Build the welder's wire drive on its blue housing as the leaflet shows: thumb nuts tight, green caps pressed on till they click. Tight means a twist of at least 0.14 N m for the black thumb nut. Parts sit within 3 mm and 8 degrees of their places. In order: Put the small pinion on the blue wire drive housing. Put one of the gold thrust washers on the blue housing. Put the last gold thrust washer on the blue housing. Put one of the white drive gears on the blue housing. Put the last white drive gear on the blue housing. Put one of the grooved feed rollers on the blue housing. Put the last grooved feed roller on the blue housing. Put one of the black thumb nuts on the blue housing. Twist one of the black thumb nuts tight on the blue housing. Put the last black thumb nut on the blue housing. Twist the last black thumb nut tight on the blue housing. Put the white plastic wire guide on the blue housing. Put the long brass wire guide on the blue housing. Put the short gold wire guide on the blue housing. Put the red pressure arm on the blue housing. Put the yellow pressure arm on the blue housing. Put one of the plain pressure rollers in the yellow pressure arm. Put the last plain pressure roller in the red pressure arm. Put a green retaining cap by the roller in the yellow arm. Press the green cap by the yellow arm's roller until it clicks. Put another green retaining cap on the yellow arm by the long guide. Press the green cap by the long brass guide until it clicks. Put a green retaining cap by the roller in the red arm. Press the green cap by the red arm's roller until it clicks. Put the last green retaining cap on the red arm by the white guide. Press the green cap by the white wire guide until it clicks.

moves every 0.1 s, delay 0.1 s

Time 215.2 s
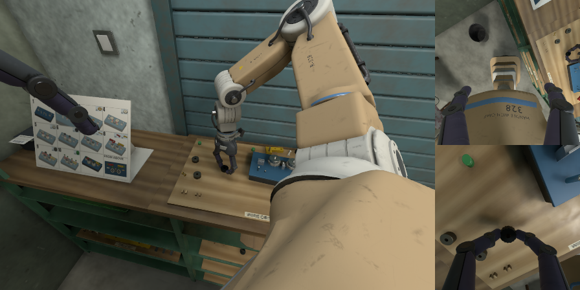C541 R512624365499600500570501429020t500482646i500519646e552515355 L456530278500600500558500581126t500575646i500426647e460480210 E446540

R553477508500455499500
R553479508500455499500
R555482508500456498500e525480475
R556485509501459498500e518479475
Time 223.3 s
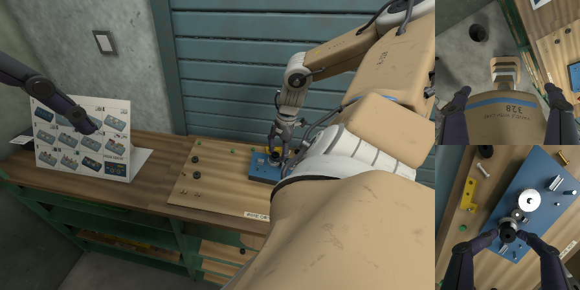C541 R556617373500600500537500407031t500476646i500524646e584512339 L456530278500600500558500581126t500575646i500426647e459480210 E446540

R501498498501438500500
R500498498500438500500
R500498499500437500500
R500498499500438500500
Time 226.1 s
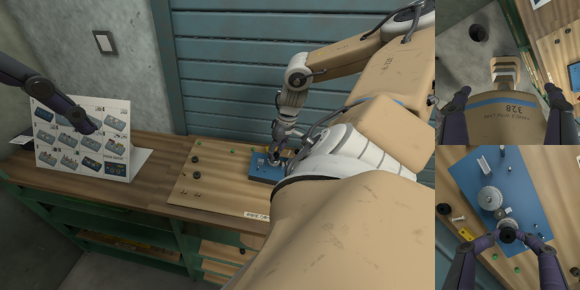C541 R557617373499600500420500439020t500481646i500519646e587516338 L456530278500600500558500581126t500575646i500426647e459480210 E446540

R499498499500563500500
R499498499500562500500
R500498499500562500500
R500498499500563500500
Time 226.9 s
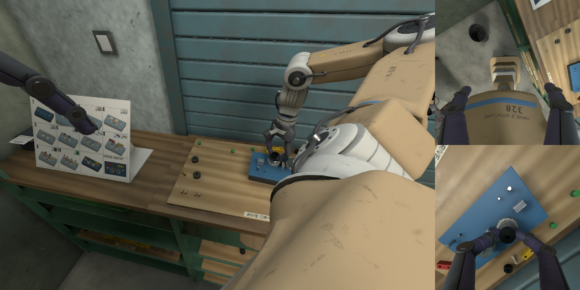C541 R556617373499600500459500591021t500481646i500519646e590521338 L456530278500600500558500581126t500575646i500426647e459481210 E446540

R500498499500493500500t500496500i500504500
R501498499500455500500t500497499
R501498498501440500500
R501498498501437500500t500499500
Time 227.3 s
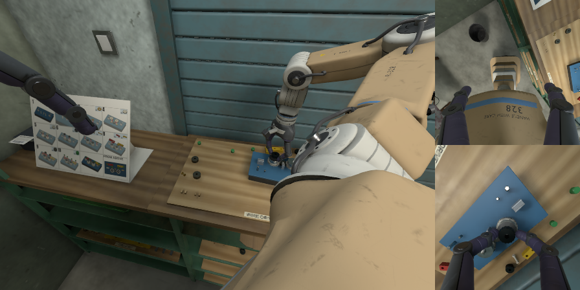C541 R556617373500600500443500582029t500477646i500522646e590521338 L456530278500600500558500581126t500575646i500426647e459480210 E446540

R500498498500438500500t500499500i500501500
R500498499500437499500i500501500
R500498499501438500500
R500498498501436500500
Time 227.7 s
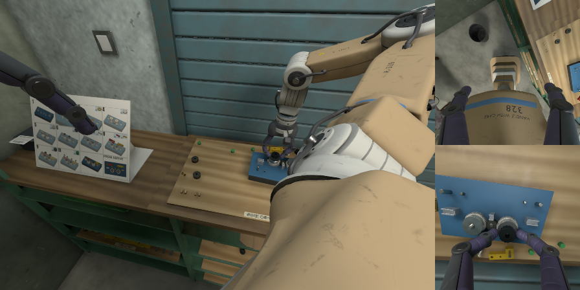C541 R556617373500600500400500508031t500476646i500523646e589519338 L456530278500600500558500581126t500575646i500426647e459480210 E446540

R500498498500436500500
R500499498500438499500e497498502
R500498499501439500500
R500498499501437500500
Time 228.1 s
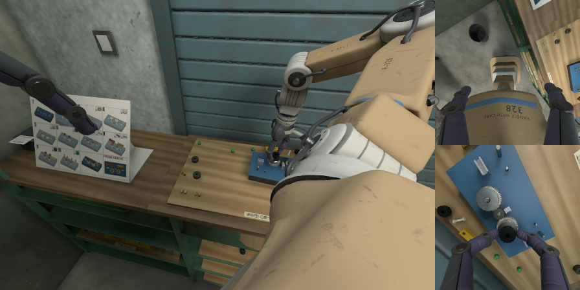C541 R556617373500600500433500426031t500476646i500524646e587516338 L456530278500600500558500581126t500575646i500426647e459480210 E446540

R501498498500438500500
R500498498500436500500
R500498499501437500500
R500498499501439500500
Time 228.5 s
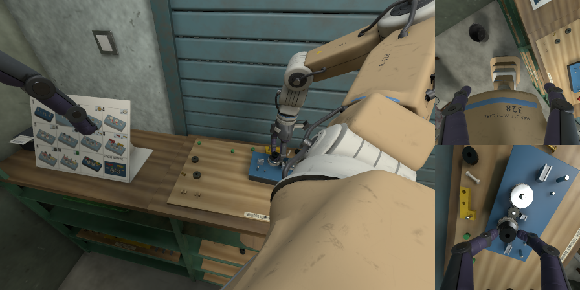C541 R556616373499600500517500401031t500476646i500524646e585513338 L456530278500600500558500581126t500575646i500426647e459480210 E446540

R500498498501438500500
R501498498501438500500
R501498498501437500500
R500499499500437500500
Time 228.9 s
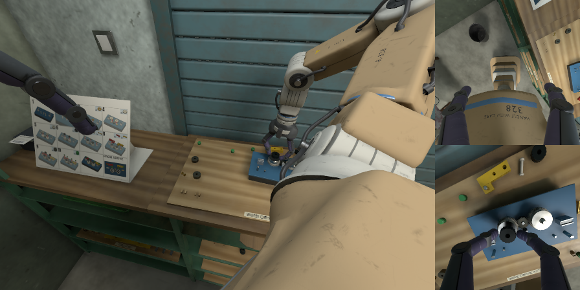C541 R557616373499600500587501451031t500476646i500524646e582510338 L456530278500600500558500581126t500575646i500426647e459480210 E446540

R500498499500437499500
R500498499501438500500t500505500i500495500
R500498498501438500500
R501498498500450500500
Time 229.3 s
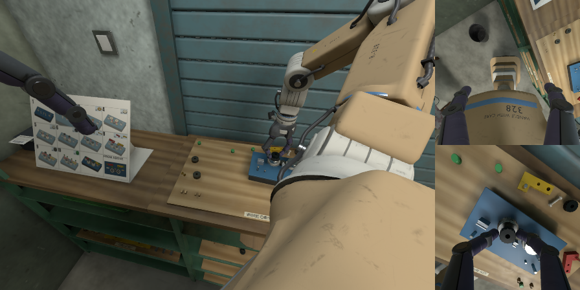C541 R556616373500600500593500537027t500478646i500522646e579506339 L456530278500600500558500581126t500575646i500426647e459480210 E446540

R500498498500471500500t500499500i500499500
Rt500504499i500493498
Rt500510497i500486495
Rt500514495i500480492
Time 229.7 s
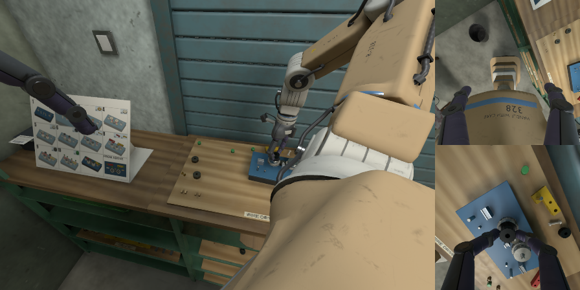C541 R556616373500600500573500568024t500480646i500520647e577505339 L456530278500600500558500581126t500575646i500426647e459480210 E446540

R500498499500512500500
R500498499500535500500t500513495i500480492
R500498499500554500500i500481493
R500498499500561500500
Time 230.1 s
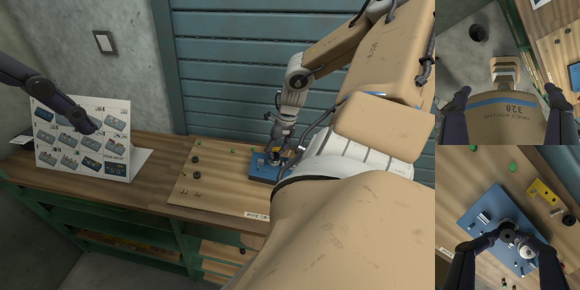C541 R556616373500600500591500541021t500481646i500519646e578505339 L456530278500600500558500581126t500575646i500426647e459480210 E446540

R500498499500562500500
R500498499500563500500
R500498498500563500500
R500498499500563500500
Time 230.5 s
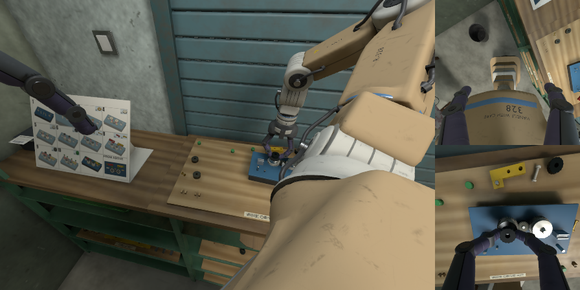C541 R556616373500600500589500454021t500481646i500519646e581509339 L456530278500600500558500581126t500575646i500426647e459480210 E446540

R500498499500561500500
R500498499500563500500
R500498498500563500500
R500498498500562500500
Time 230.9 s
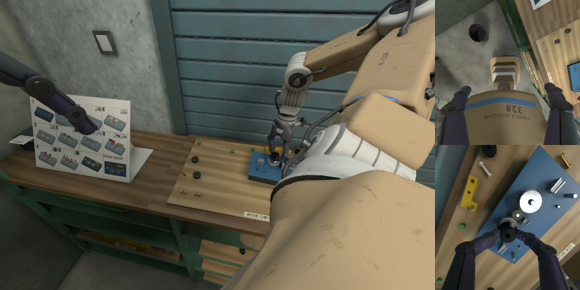C541 R556617373500600500520500402021t500481646i500519646e584512339 L456530278500600500558500581126t500575646i500426647e459480210 E446540

R500498498500563500500
R500498499500562500500
R500498499500564500500
R500498499500563500500
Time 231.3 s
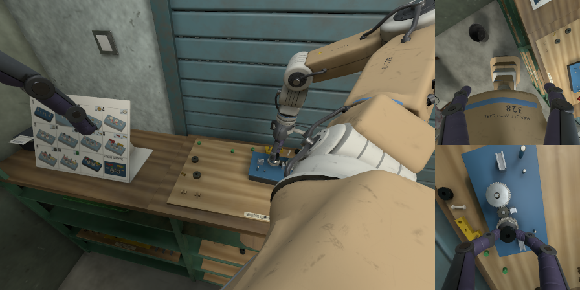C541 R556617373500600500436500423021t500481646i500519646e587515338 L456530278500600500558500581126t500575646i500426647e459480210 E446540

R500498499500563500500
R500498499500562501500
R500498499500563501500
R500498499500563500500
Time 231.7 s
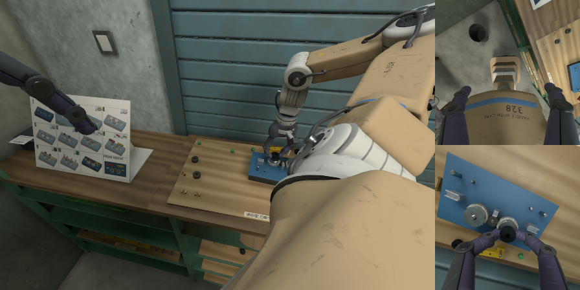C541 R556617373499600500400499502021t500481646i500519646e589518338 L456530278500600500558500581126t500575646i500426647e459480210 E446540

R500498499500563500500
R500498499500563500500
R500498499500562500500t500507498i500489497
R500498499500562500500t500501500i500499500
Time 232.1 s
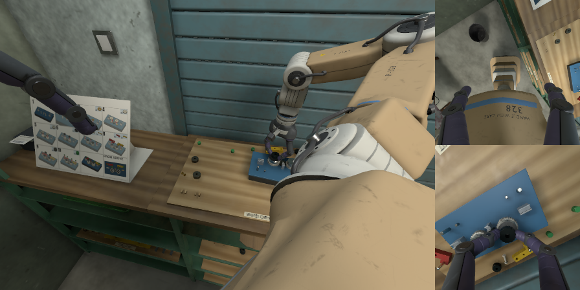C541 R556617373500600500439500580021t500481646i500518646e590521338 L456530278500600500558500581126t500575646i500426647e459481210 E446540

R500498499500540500500t500498500i500502500
R500499498500493500500t500497500i500504500
R500499498500455500500t500498499
R501498498500439500500
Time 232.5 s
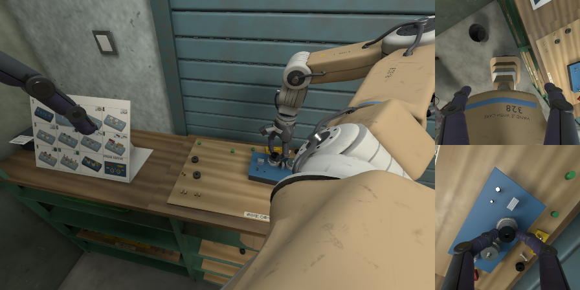C541 R556617373500600500463500593027t500477646i500521647e590522339 L456530278500600500558500581126t500575646i500426647e459481210 E446540

R500498499501438500500
R500498498501438500500t500499500i500501500
R500498498500438500500i500501500
R500498498500437500500
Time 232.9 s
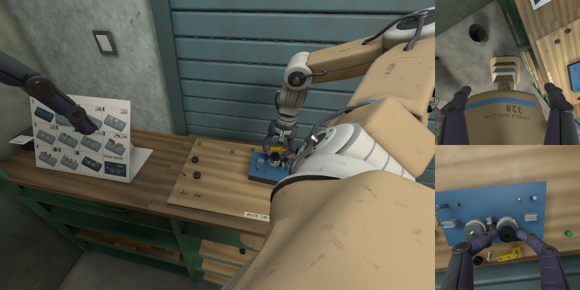C541 R556617373500600501404500529029t500477645i500523647e589520338 L456530278500600500558500581126t500575646i500426647e459480210 E446540

R501498499500438500500
R500498499500438500500
R500498499501437500500
R500498498501437500500
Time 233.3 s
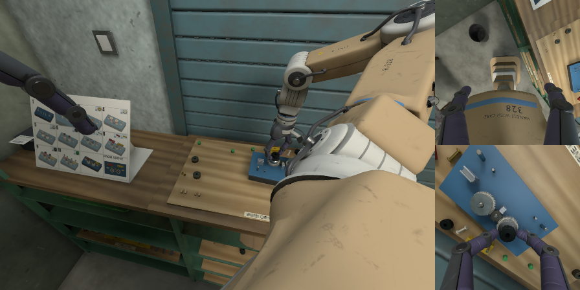C541 R556617373500600500417500444030t500476645i500523647e588517338 L456530278500600500558500581126t500575646i500426647e459480210 E446540

R501498498501437500500
R500498498500437500500
R500499498500438499500
R500498499501438499500
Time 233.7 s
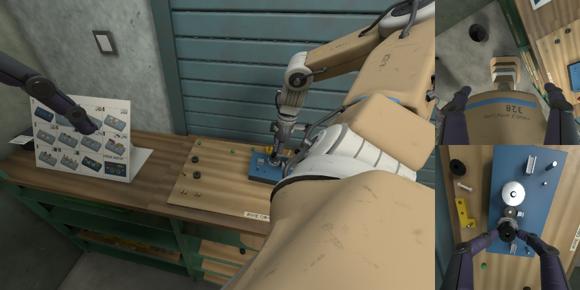C541 R556616373499600500494500400030t500476645i500523647e585513338 L456530278500600500558500581126t500575646i500426647e459480210 E446540

R500498499501438500500
R501498498500437500500
R501498498500438500500
R500498499500437500500
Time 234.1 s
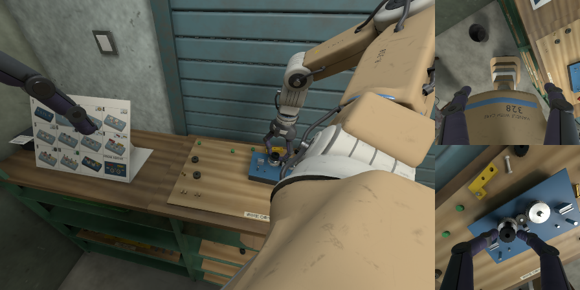C541 R557616373500600500574500433030t500476645i500524647e582510339 L456530278500600500558500581126t500575646i500426647e459480210 E446540

R500498499501438500500
R500498499501438500500
R500498498500437500500t500504501i500495500
R500498498500437500500
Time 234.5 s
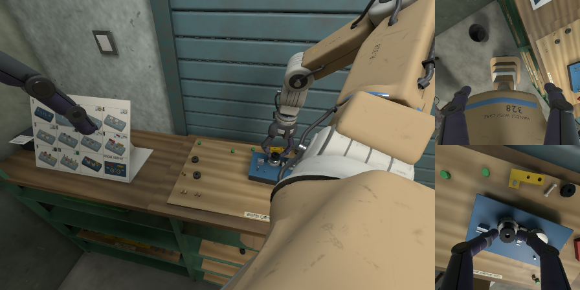C541 R556616373500600501599500516030t500476646i500523647e579507339 L456530278500600500558500581126t500575646i500426647e459480210 E446540

R501498498500450500500t500504500i500495500
R501499498500472500500t500501499i500498499
Rt500506498i500492497
R500498499t500510496i500485494
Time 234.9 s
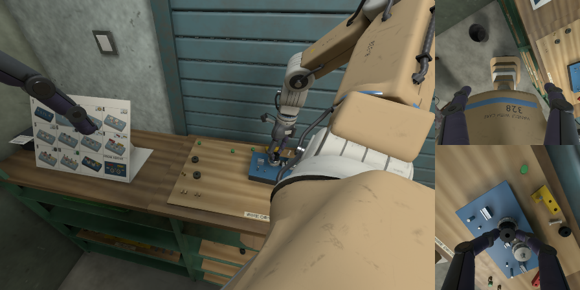C541 R557616373500600500574500567024t500479646i500520647e576504339 L456530278500600500558500581126t500575646i500426647e459480210 E446540

Rt500514495i500481493
R500498499500511500500
R500498499500534501500
R500498499500554501500
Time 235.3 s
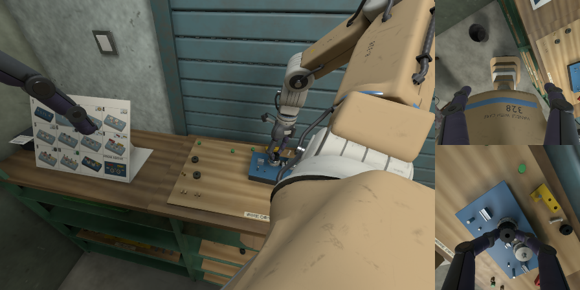C541 R557617373500600500581500559020t500481645i500518646e576504339 L456530278500600500558500581126t500575646i500426647e459480210 E446540

R500498499500562500500
R500498499500563500500
R500498499500562500500
R500498499500563500500
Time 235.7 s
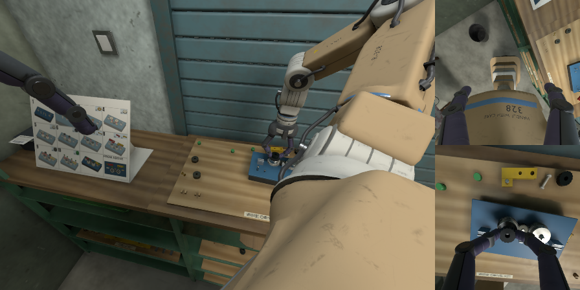C541 R556617373499600500597501475020t500481646i500518646e580508339 L456530278500600500558500581126t500575646i500426647e459480210 E446540

R500498499500562500500
R500498499500562500500
R500498499500563500500
R500498499500564500500
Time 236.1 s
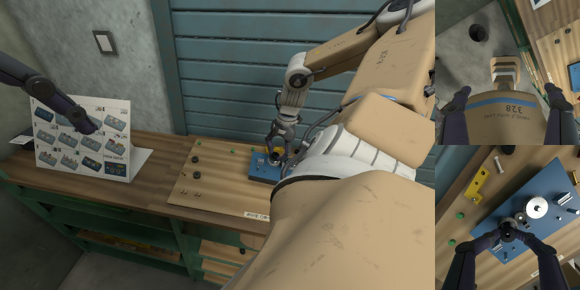C541 R556617373499600500542501409020t500482645i500519646e584511338 L456530278500600500558500581126t500575646i500426647e459481210 E446540

R500498499500563500500
R500498498500563500500
R500498498500562500500
R500498498500562500500
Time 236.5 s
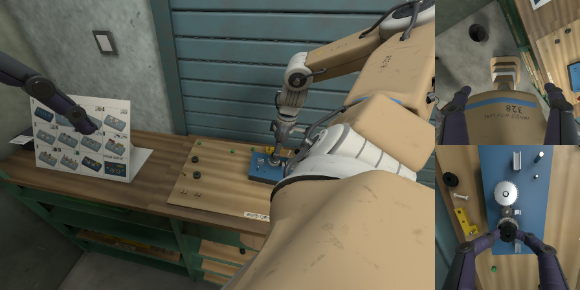C541 R556617373500600501454501411020t500481645i500519646e586514338 L456530278500600500558500581126t500575646i500426647e459480210 E446540

R500498499500563501500
R500498499500562501500
R500498499500562500500
R500498499499562500500
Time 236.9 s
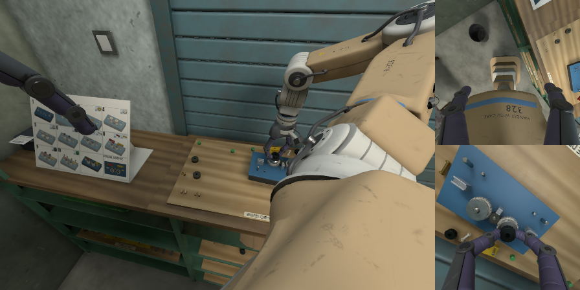C541 R556617373500600501402500480020t500481645i500519646e588517338 L456530278500600500558500581126t500575646i500426647e459480210 E446540

R500498499500563501500
R500498498500562501500
R500498498500563500500
R500498499500562500500t500507498i500489497
